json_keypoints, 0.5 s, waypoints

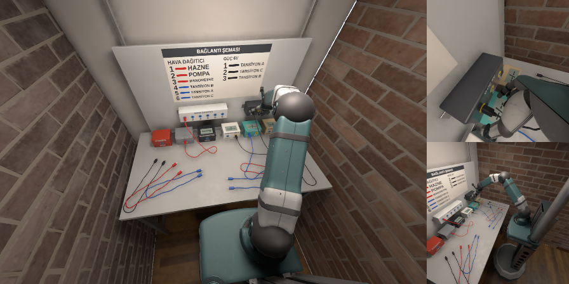R 735 -204 209, 53 44 -72, 10 -88 -47, 46, tips 15 5 124, 15 89 125, 6 43 74. Base. Head -7 50. Camera 17 164 811, 64 -8 -77, -12 -99 0
{"arm": {"points": [671.5, -256.9, 295.3, 732.1, -174.5, 224.3, 738.8, -232.6, 193.5], "thumb": [15.2, 4.9, 124.0], "index": [15.0, 88.5, 125.4], "middle": [6.1, 43.3, 73.8]}, "base": [0.0, 0.0, 0.000], "head": [-0.119, 0.874]}

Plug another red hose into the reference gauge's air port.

{"arm": {"points": [568.3, -239.5, 309.9, 624.9, -158.7, 234.1, 633.9, -217.6, 206.5], "thumb": [15.2, 4.5, 124.0], "index": [15.2, 88.4, 125.0], "middle": [5.7, 43.5, 73.5]}}
